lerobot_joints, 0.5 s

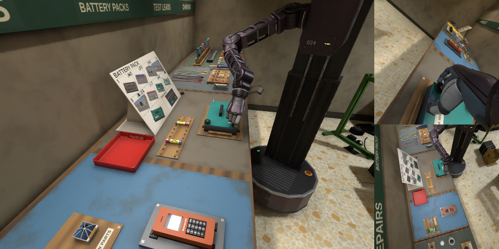R joints 61 41 -86 88 41 -44 46, 563 -128 846, 0 1 -100, 95 31 1, 18, tips 15 19 90, 15 64 92, 5 37 62, -9 34 55, -18 33 50. Torso joints 715. Base. Camera 1176 148 1266, -62 -57 -54, -67 74 -1
{"j1.pos": 60.7, "j2.pos": 40.7, "j3.pos": -85.9, "j4.pos": 88.0, "j5.pos": 41.3, "j6.pos": -44.4, "j7.pos": 45.6, "grip.pos": 23, "thumb_x.pos": 15.1, "thumb_y.pos": 19.3, "thumb_z.pos": 90.4, "index_x.pos": 14.5, "index_y.pos": 63.6, "index_z.pos": 92.3, "middle_x.pos": 5.3, "middle_y.pos": 36.7, "middle_z.pos": 62.0, "ring_x.pos": -8.6, "ring_y.pos": 33.9, "ring_z.pos": 55.0, "little_x.pos": -18.0, "little_y.pos": 32.6, "little_z.pos": 49.9, "t1.pos": 714.9, "forward.pos": 0.0, "left.pos": 0.0, "turn_left.pos": 0.0}

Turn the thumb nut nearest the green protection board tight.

{"j1.pos": 63.4, "j2.pos": 38.0, "j3.pos": -87.6, "j4.pos": 79.7, "j5.pos": 47.3, "j6.pos": -41.2, "j7.pos": 40.1, "grip.pos": 21, "thumb_x.pos": 14.5, "thumb_y.pos": 19.1, "thumb_z.pos": 90.3, "index_x.pos": 13.9, "index_y.pos": 60.1, "index_z.pos": 91.3, "middle_x.pos": 5.3, "middle_y.pos": 36.7, "middle_z.pos": 62.1, "ring_x.pos": -8.7, "ring_y.pos": 33.7, "ring_z.pos": 54.3, "little_x.pos": -17.8, "little_y.pos": 32.8, "little_z.pos": 49.8, "t1.pos": 715.1, "forward.pos": -0.3, "left.pos": -0.4, "turn_left.pos": -0.1}
